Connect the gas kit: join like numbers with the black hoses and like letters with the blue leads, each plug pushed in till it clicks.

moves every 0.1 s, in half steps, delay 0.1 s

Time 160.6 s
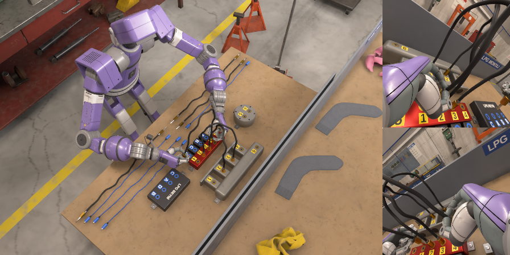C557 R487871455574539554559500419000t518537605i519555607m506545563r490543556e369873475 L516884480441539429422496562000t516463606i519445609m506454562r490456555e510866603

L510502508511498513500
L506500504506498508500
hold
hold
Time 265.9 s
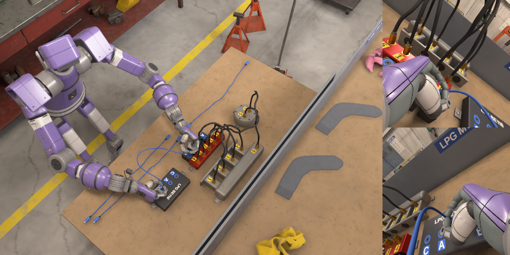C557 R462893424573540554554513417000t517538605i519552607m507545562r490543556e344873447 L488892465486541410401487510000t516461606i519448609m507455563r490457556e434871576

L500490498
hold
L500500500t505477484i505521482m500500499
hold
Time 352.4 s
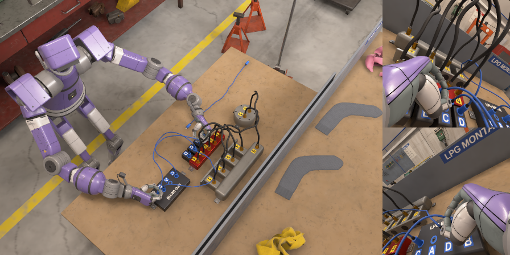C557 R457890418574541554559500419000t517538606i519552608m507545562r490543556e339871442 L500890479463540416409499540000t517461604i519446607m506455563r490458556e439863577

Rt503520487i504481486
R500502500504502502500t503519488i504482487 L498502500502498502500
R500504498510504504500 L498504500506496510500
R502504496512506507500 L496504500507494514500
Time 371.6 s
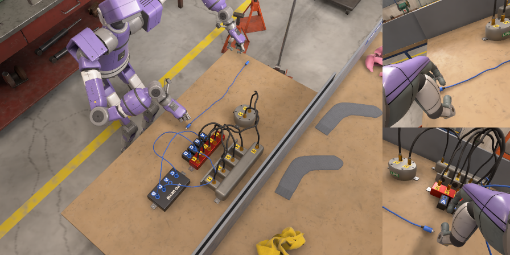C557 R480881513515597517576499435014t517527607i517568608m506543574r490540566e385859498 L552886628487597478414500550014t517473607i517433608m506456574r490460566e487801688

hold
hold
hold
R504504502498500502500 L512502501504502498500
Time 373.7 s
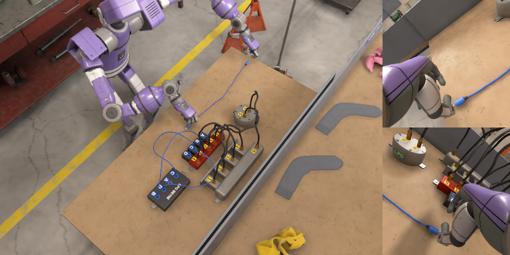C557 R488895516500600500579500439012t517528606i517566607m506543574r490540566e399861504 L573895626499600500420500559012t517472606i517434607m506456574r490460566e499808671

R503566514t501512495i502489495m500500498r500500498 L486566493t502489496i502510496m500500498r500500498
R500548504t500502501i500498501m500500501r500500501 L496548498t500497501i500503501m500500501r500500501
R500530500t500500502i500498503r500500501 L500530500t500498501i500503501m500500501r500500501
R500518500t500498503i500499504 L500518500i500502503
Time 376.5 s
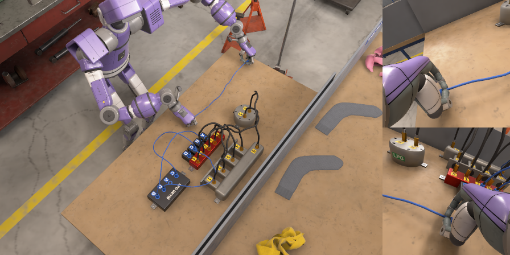C557 R490905521519597518572499430000t518538606i519553608m507544563r490542556e391870508 L569906623487597478414501550000t517462605i519446608m506455563r490458556e498821675

R508482510521514477500 L492482490471488515500
R506482510521514475500 L490482490471488515500
R506480510519514475500 L491478488473486513500
R502474508517512479500 L487474479475490511500
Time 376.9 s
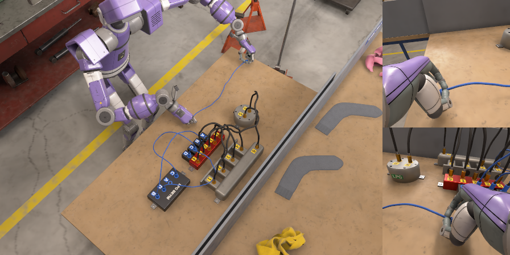C557 R492901523537588530564500423000t518538606i519553608m507544563r490542556e386874509 L567901620480588456409500542000t517462605i519446608m506455563r490458556e496824679

R498466504515508483500 L481468471478494509500
R488460495511506486500 L476462459484498507500
R478454491506504490500e475490483 L472456447490500506500
R473450487504502492500 L468454443492502504500
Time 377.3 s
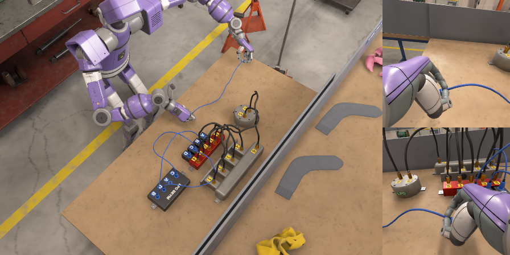C557 R492894524550578536558500419000t518538606i519553608m507544563r490542556e381876510 L563894613477578442407500537000t517462605i519446608m506455563r490458556e494824682

R473452485504500494500 L468460445494504504500
R476464489504500496500 L476470457496504502500t502488494i503512493r500499499
R484476493 L485480469496502502500t501490495i502510494
R492488498 L493490484
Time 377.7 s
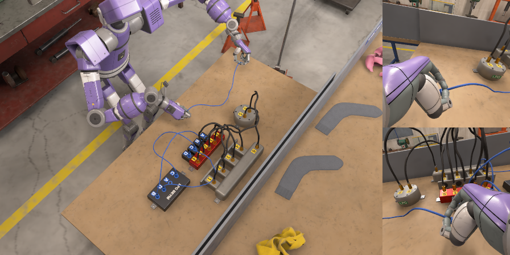C557 R486884521554575538557500418000t518538606i519553608m507544563r490542556e376873506 L557886602474575439408500538000t517462605i519446608m506455563r490457556e494820683

hold
L498500500
hold
hold
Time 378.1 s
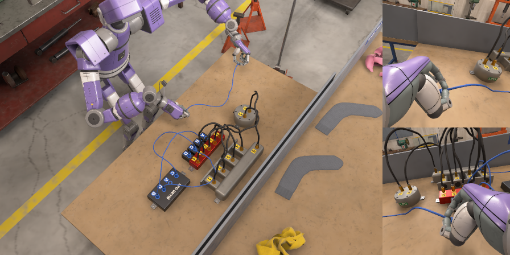C557 R485882521554575538557500418000t518538606i519553608m507544563r490542556e375872505 L556884600474574438408500539000t517461605i519446608m506455563r490457556e494820682

hold
hold
hold
L500498504
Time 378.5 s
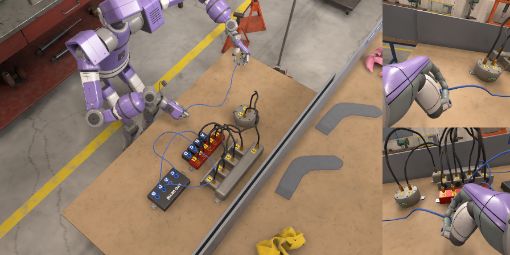C557 R485882521554575538557500418000t518538606i519553608m507544563r490542556e375872505 L556884600474574438408500539000t517461605i519446608m506455563r490457556e494820683

L497494514
L493490524
L489490530
L487490531498498500500
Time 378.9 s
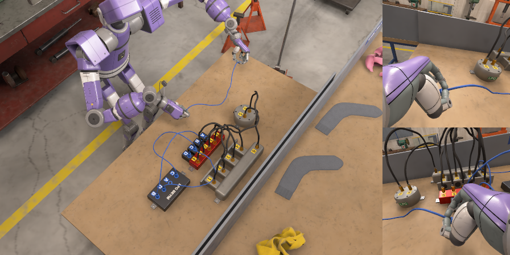C557 R485882521554575538557500418000t518538606i519553608m507544563r490542556e375872505 L555883603474574438408500539000t517461605i519446608m506455563r490457556e492820685

L485492533
L483494533498498502500
L479498527
L479502523498498500500
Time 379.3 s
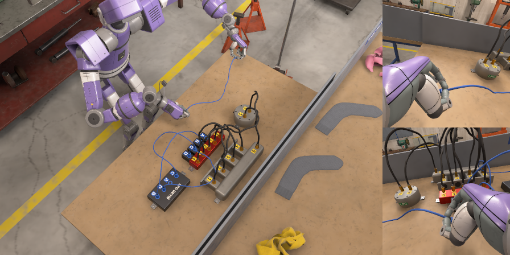C557 R485882521554575538557500418000t518538606i519553608m507544563r490542556e375872505 L552881610474573437407500537000t517461605i519446608m506455563r490457556e487821692

L477506519498498502500e471518525
Re502504500 L473508515e467542527
L470512509498500502500e459562526
L462516494496500500500e455584520
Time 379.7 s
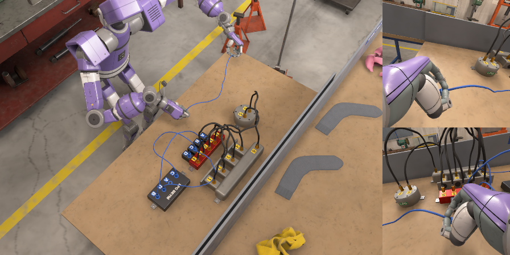C557 R485882521554575538557500418000t518538606i519553608m507544563r490542556e376873505 L547882614475573436407499536000t517461605i519446608m506455563r490457556e481826697

L453524476496500502500e456598510
L452522456496500502500e466592495
L453516432496502502500e483580481
L456504412496504500500e501566468
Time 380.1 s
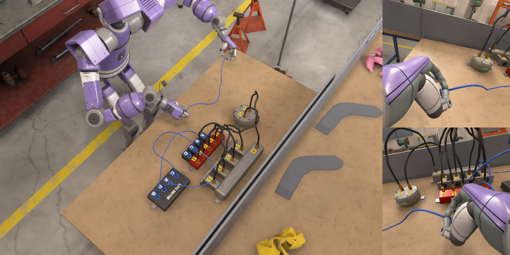C557 R485882521554575538557500418000t518538606i519553608m507544563r490542556e375872506 L538887610474570434407499536000t517461605i519446608m506455563r490457556e472844699

L464494410496504500500t502490495i502511494e512552462
L472484417t502487493i502513492e518540459
L477480423498502502500e522534459
L479474427t502490495i502510494e524530457
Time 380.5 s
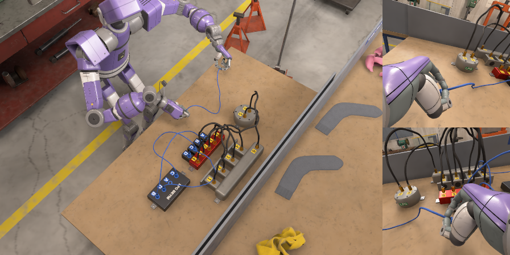C557 R485882521554575538557500418000t518538606i519553608m507544563r490542556e375872506 L530886591472569433408500538000t517461605i519446608m506455563r490457556e474856691

L481472433498502500500
L485470441498502500500
L486472449498502500500
L488474457498502500500
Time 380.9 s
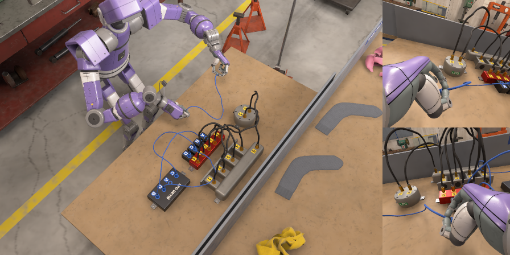C557 R485882521554575538557500418000t518538606i519553608m507544563r490542556e375872506 L526880576471568432408500539000t517461605i520446608m506455563r490457556e479862682

L489480468
L491484476
L495490486
L498494494
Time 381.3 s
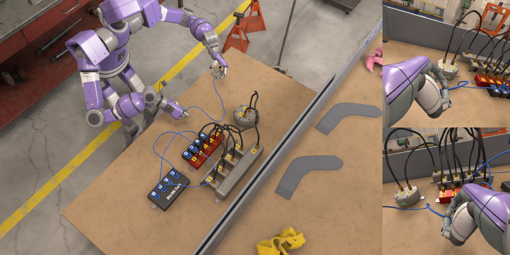C557 R485882521554575538557500418000t518538606i519553608m507544563r490542556e375872506 L523875568470567432408500540000t517461605i520446608m506455563r490457556e482864676

L500498498
hold
hold
hold
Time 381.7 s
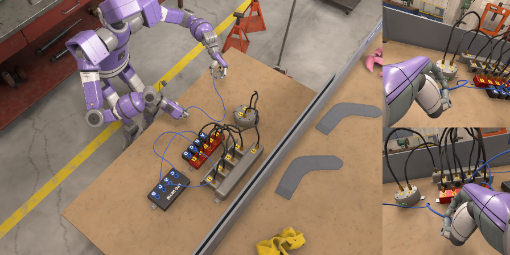C557 R485882521554575538557500418000t518538606i519553608m507544563r490542556e375872506 L523875567470567432408500540000t517461605i520446608m506455563r490457556e482864675

hold
hold
R498500498500498498500
R492496492502498496500 L498500500498502500500
R485490485504496496500 L496500498496504502500
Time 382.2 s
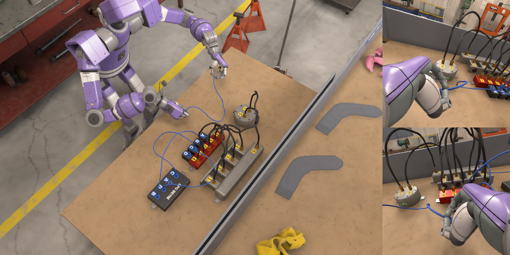C557 R485882521555574539558500418000t518538606i519553608m507544563r490542556e375872506 L523875567470567432408500540000t517461605i520446608m506455563r490457556e482864675

R471482473506492492500 L494498496492506504500e500496504
R458478460511488488500 L492496492488510505500
R448476452513488485500e417454470 L490496490486512507500
R444474444513488485500 L487498485486512507500
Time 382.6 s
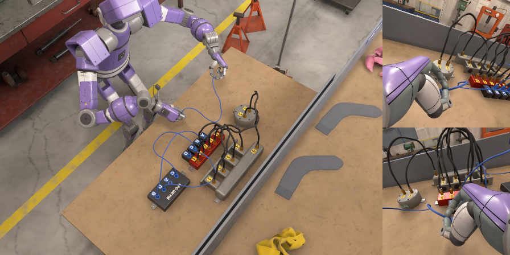C557 R479879515556569545562501422000t518538606i519553608m507544563r490542556e365868502 L522874566465562430411500545000t517461605i520446608m506455563r490457556e482864676

R441478435513488485500t501512494i502489493m500501500r500501500 L481500477486510509500
R443486433513488487500t501511494 L477500469486510509500
R441492431513490487500i502490494 L476502465488510507500
R441494427513494487500 L474502463488508507500
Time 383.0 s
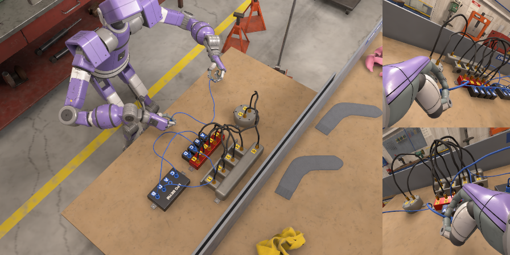C557 R467874503559558556569500428000t518538606i520553608m507545563r490543556e347855497 L518873561455552427415500552000t517461605i520446608m506455563r490457556e481868673

R445496430513494489500 L472502463488508507500
R451496438513494489500 L476502465490508506500
R462496454508494490500 L483500473492506506500
R475498471506496494500 L489500483
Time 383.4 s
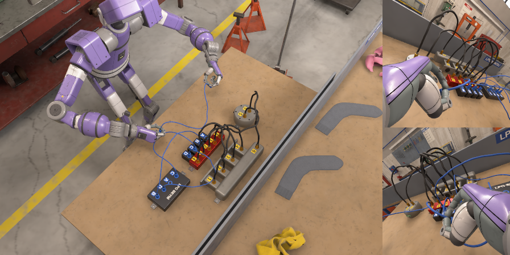C557 R455872488561547564572500431000t517538606i519553608m507545563r490543556e338849497 L512873554448543426418500557000t517461605i520446608m506455563r490457556e480872666

R489498485 L494500494498500502500
R496500496 L498500498
hold
hold
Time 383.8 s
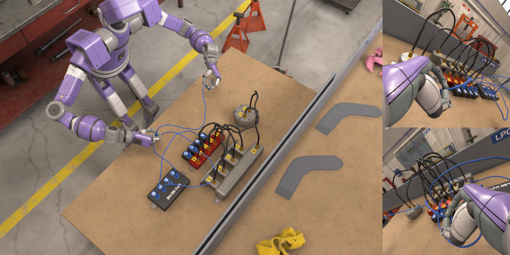C557 R452872483561544566573500432000t517538606i519553608m507545563r490543556e336850498 L510873551447540426419500558000t517461605i520446608m506455563r490457556e480874665

hold
hold
hold
hold
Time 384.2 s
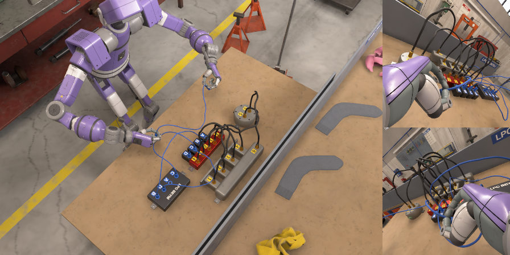C557 R452872484561544566573500432000t517538606i519553608m507545563r490543556e336850498 L510873551447540426419500558000t517461605i520446608m506455563r490457556e480874665

hold
R496492496500500498500 L496492494
R495480488 L495482486500498500500
R489466475502504498500 L491466474500496500500
R485454465502506498500 L488454463500494500500
R484448457502506498500 L484448449500492500500
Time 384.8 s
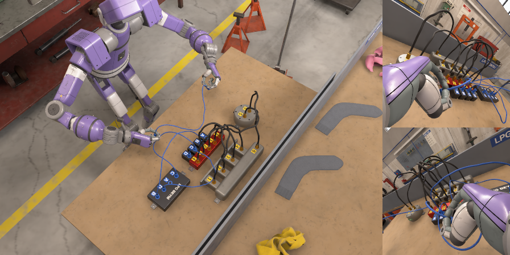C557 R451868481562543565572500431000t517538606i519553608m507545563r490543556e336849498 L509870548448540425418500557000t517461605i520446608m506455563r490457556e481874662

R486450451502506498500 L485452439500492500500
R490464448502508498500 L485464427500492500500
R494478446502508498500 L488476419500492500500
R498492448500508500500 L490488415500492500500
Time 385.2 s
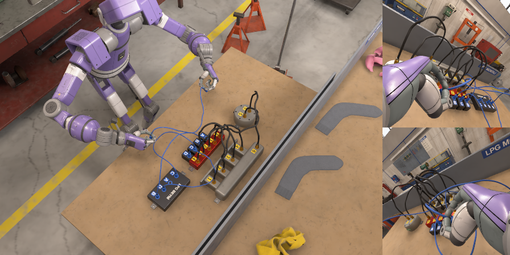C557 R448858471566541563569500427000t517538606i519553608m507545563r490543556e336845497 L506860535452540422415500552000t517461605i520446608m506455563r490457556e485875649

R502500448500508500500 L490496411500492498500t502489494i501511493
R506512452500508500500 L492508414500494498500t502487493i501513491
R510524456500508500500 L494518418500494500500t502485491i502515489
R514536465500506500500 L499532426500494500500t503483489i504517488
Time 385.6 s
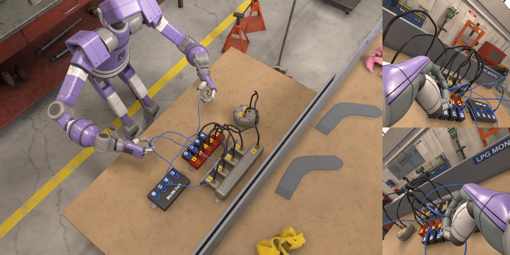C557 R449858459570541559565500424000t517538606i519553608m507545563r490543556e341848495 L504859516456541420412500548000t517461605i519446608m506455563r490457556e484876630

R515546469500504500500 L503544432500494500500t504481488i504519486
R517552471500504500500 L505552438500494500500t504479486i504520484
R517556475498504500500 L504556444500494500500
R517558479498504500500 L504558452500494500500e491494472
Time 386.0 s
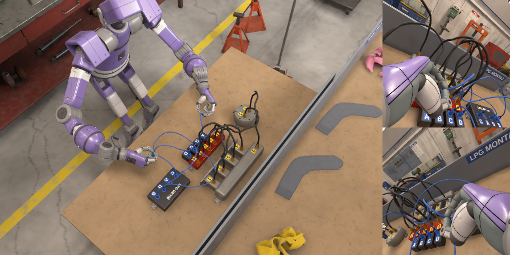C557 R452867452572540557562500422000t517538606i519553608m507545563r490543556e349854495 L505867501459541418410500545000t517461605i519447608m506455563r490457556e479877617

R517558483500504500500 L504556460e499490480
R515556487t502512494i503489493 L507556472498496500500e493498484
R515554489500502500500t501511494i502489493 L505556478500496500500t504481488i504519486
R513546489i502490494 L503548482t503485491i503516489m500500499
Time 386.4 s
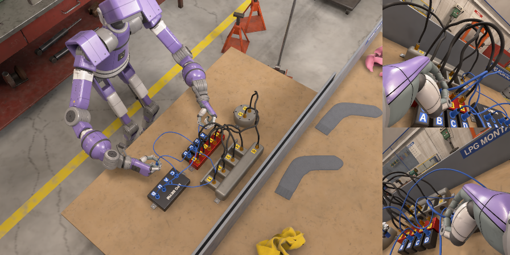C557 R455880448573540555560500420000t517538606i519553608m507545563r490543556e357859497 L506880492462540417409500542000t517460605i519446608m506455563r490457556e477876612

R510542490500502500500 L503542486t502489494i502512493r499500499
R508530494 L502530490500498500500t502491495i502511494
R504518498 L502518494
R502508498498502502500 L500510498i502511493m500500501r500500501
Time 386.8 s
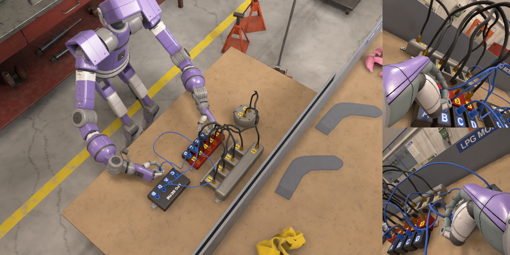C557 R458888446573540555560500420000t517538606i520553608m507545563r490543556e364863498 L506889489463541417409500541000t516461606i519446608m506455562r489457555e475876609

hold
hold
hold
hold
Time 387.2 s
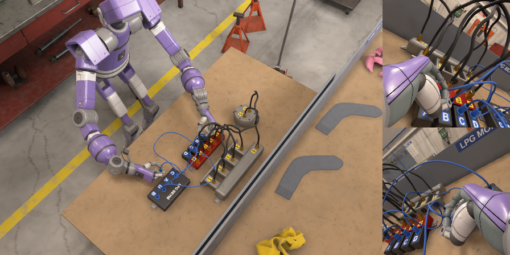C557 R458889446574541554559500419000t517538606i520553608m507545563r490543556e364863498 L506890488463541416408500540000t516461606i519447608m506455562r489457556e475877608

hold
hold
L500498500
hold
hold
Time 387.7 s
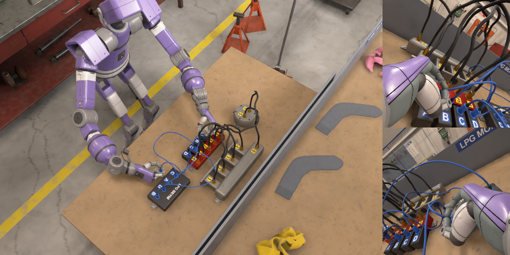C557 R458889446574541554559500419000t517538606i520553608m507545563r490543556e364863498 L506890488463541416408500540000t516461606i519447608m506455563r489457556e475877608

L500500500
hold
L500502500500496508500
L500504500501494516500
L498504500501492520500
L500504500501492518500
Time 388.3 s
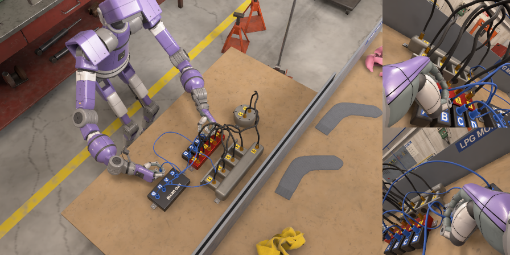C557 R458889446574541554559500419000t517538606i520553608m507545563r490543556e364863498 L506890488463539416408494538000t516461606i519447608m506455563r489457556e474877608

L500504500499496512500
hold
hold
hold
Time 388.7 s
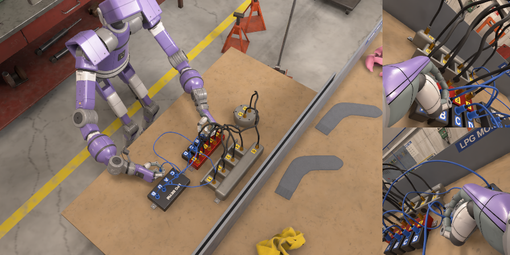C557 R458889446574541554559500419000t517538606i520553608m507545563r490543556e364863498 L506890488462535414407486535000t516461606i519447608m506455563r489457556e472878607

L502504498502496508500
L506508496503492518500
L504510498501494514500
L502510500
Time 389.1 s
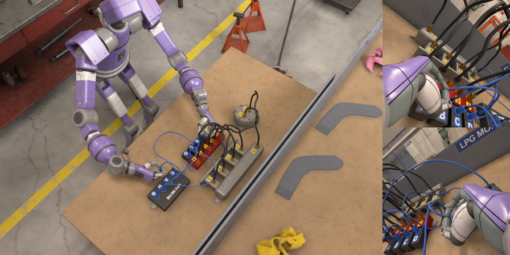C557 R458889446574541554559500419000t517538606i520553608m507545563r490543556e364863498 L507891488462533414408479532000t516461606i519447608m506455563r489457556e471878606

L500510500
L502506502
L504502510t503488494i503512493
L507500518t503486492i503514491
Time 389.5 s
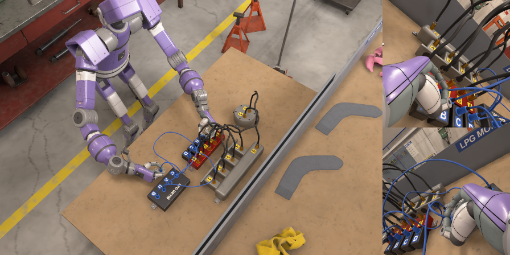C557 R458889446574541554559500419000t517538606i520553608m507545563r490543556e364863498 L507893488463532413408478532000t516461606i519447608m506455563r489457556e471878606

L509500520t504484491i504516489
L511502521t504482488i504518486
L507508512t505479486i505520484
L504510504t505478485i505521483
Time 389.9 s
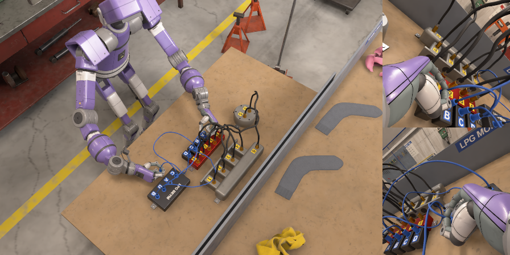C557 R458889446574541554559500419000t517538606i520553608m507545563r490543556e364863498 L508892491462532413408478532000t516461606i519447609m506455563r489457556e472879609

R500500500 L502510502
L502508502
hold
hold
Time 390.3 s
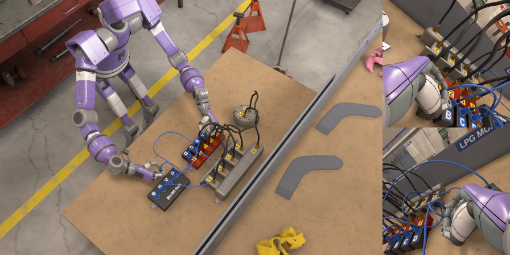C557 R458889446574541554559500419000t517538606i520553608m507545563r490543556e364863498 L508893491462532413408478532000t516461606i519447609m506455563r489457556e472879609

hold
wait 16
L502516504
L502526504
L500534506
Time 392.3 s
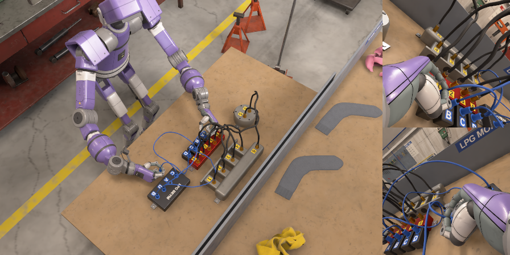C557 R458889446574541554559500419000t517538606i520553608m507545563r490543556e364863498 L508893491463532413408478532000t516461606i519447609m506455563r489457556e472879609

L500536506
L500538506
L500534506
L500520504
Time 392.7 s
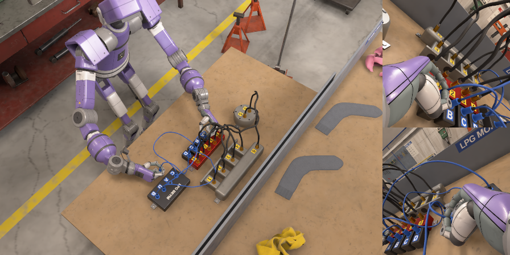C557 R458889446574541554559500419000t517538606i520553608m507545563r490543556e364863498 L509894491463531412408479532000t517461606i519447608m506455563r489457556e471879609

L502506504
L502504504e506498504
L502504502
hold
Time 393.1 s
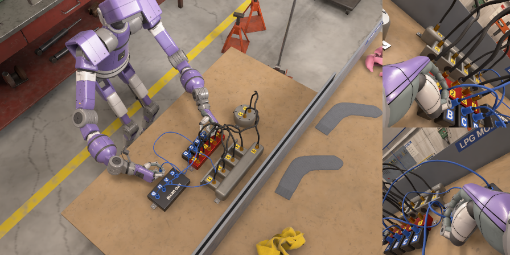C557 R458889446574541554559500419000t517538606i520553608m507545563r490543556e364863498 L509894491463532413408478532000t516461606i519447609m506455563r489457556e472879609

hold
hold
L502502504500500496500
L502502504498500492500t504485491i503513489m500501503r500501502
L502502502497500484500t502499498i500498496m500501506r501503506
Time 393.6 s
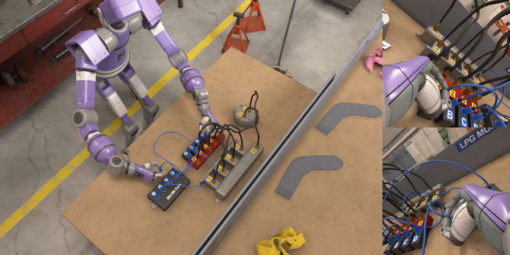C557 R458889446574541554559500419000t517538606i520553608m507545563r490543556e364863498 L509894491463532413408479532000t516461606i519447609m506455563r489457556e472879609

L504502504493500480500t501511502i498486499m500502507r500501507
R500500500502502500500 L504500506493498478500t501514501i498485499m500500504r501503507
R498498498500506500500 L504498510493500480500t500516502i498486501m500500502r500501505
R494498496500514500500e470498503 L505492520495500486500t500507500i499495501m500500505r500500503
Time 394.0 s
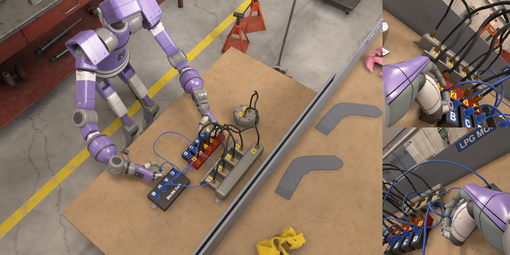C557 R458889446574541554559500419000t517538606i520553608m507545563r490543556e364863498 L509894492468534412406493532007t517469607i518436607m506457569r490459562e470881610

R492496492500522500500 L505488530498502492500t500501500m500500505r500500502
R492494492500530500500 L494488536502506496500i500502500r500500501
R492494492500534500500 L486490535504508498500
R494494492500532500500 L481492531504508498500
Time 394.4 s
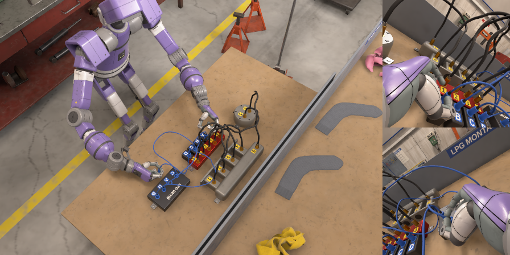C557 R457888444581541541545500411000t517538606i520553608m507545563r490543556e356862499 L509892498468535412406500534016t517475607i517431608m506457574r490460566e472882617

R496494492500532500500 L477494527504510498500
R500494500500524498500e475456483 L479494521504508498500
R502494504500516496500e490504504 L483498513502506500500
R500498496502516498500 L488498507500506500500
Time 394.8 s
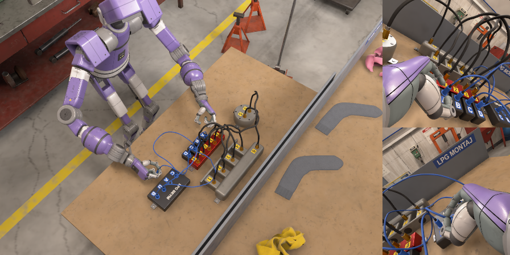C557 R456887442588541523525500403000t517538606i520553608m507545563r490543556e348854496 L505890504464538415408500539015t517475607i517432608m506457574r490460566e473883624

R498500490502518500500 L488498507502506500500
R498498490500518500500 L488496505502504500500
R500498492500524500500i501489493 L480500503502506500500
R505498488500532500500 L470500497502508498500
